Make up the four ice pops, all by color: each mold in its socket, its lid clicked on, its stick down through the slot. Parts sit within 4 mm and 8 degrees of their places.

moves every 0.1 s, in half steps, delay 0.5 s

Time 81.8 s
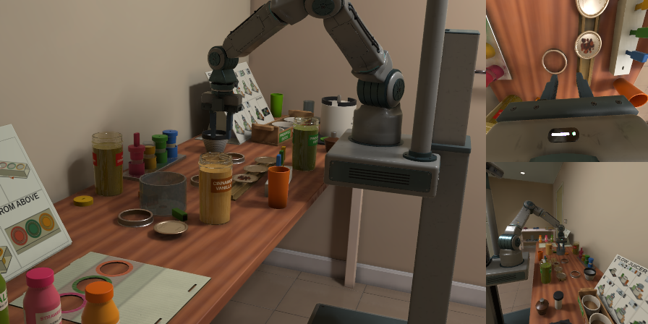C517 R491615674499600500596501472036e551510634

R587518482
R563522488499498498500
R535516494
R512506498500498500500
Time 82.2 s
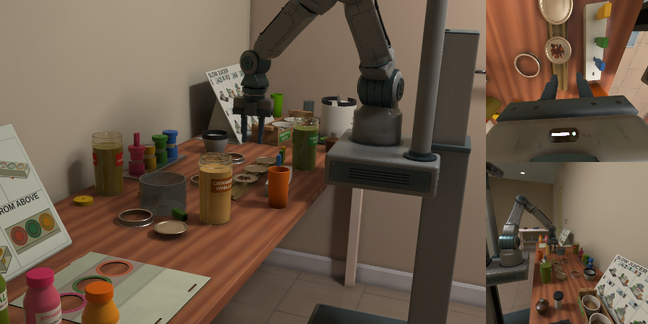C517 R514617669500600500597500475036e567500633

hold
hold
R499526498
R499552498500502500500e449528483
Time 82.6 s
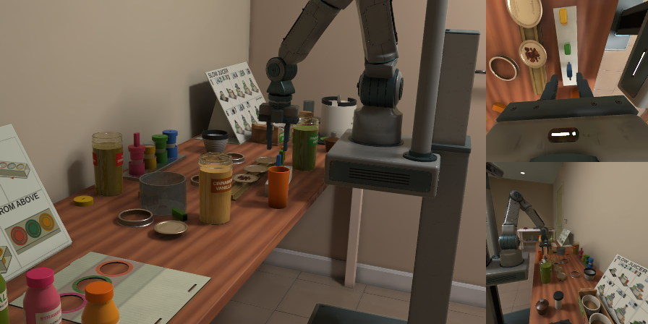C517 R530620666500600500597500477036e578494636

R498556501
R500542500
R503522500
hold
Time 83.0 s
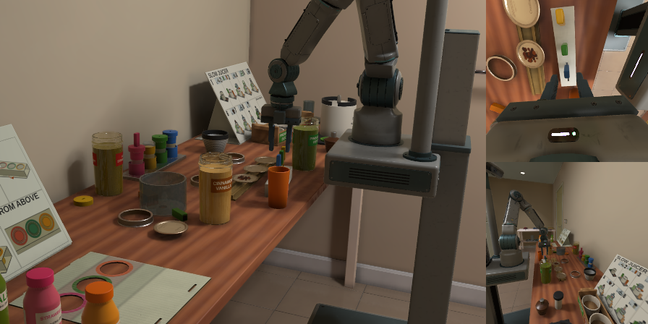C517 R531622665500600500598500478036e578494637

hold
hold
hold
R498500501499500498464
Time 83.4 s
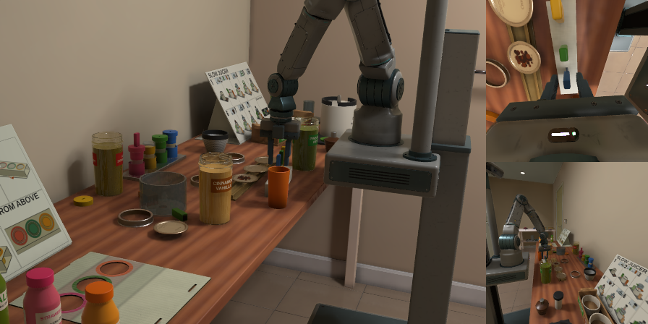C517 R531631665500600500597500477036e568499634

hold
hold
hold
R500496500
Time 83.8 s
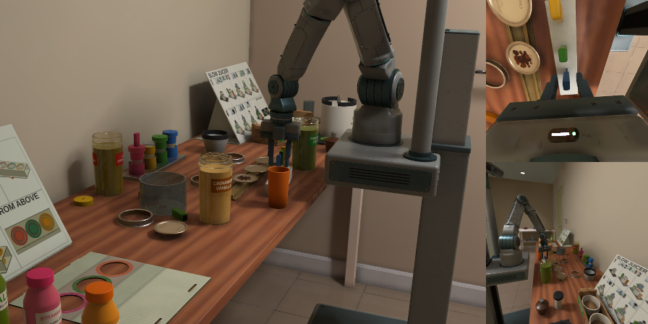C517 R531632665500600500597500477036e567499634

R500480500
R500460500
R502442499
R495436504
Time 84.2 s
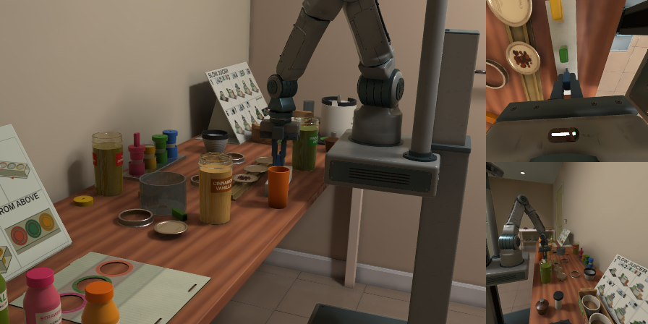C517 R531632665500600500597500477011e567499634

R473446523503502500500
R445460547503504500500
R428470561500504500500e451516505
R424478568500504500500
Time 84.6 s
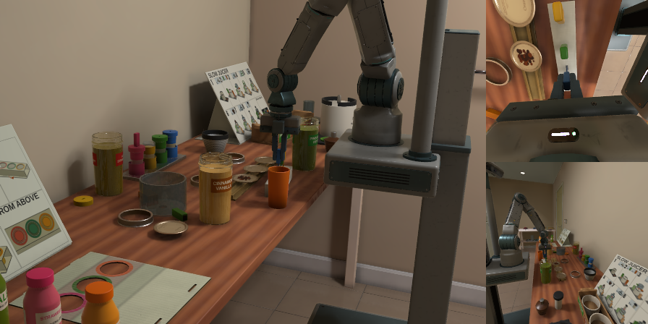C517 R531627665500600499597500477011e571497635

R423482567500504500500
R422484566500504500500
R421486567500504500500
R421486567501504502500
